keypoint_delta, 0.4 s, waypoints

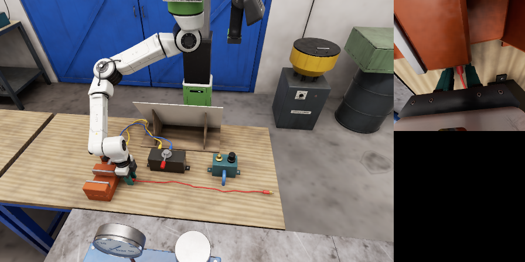R -306 887 622, 9 100 -1, 12 -1 99, 29. Base. Camera 900, 0 68 73, 100 1 0

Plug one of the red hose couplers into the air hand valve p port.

R500500500504499529497500472 B500500500
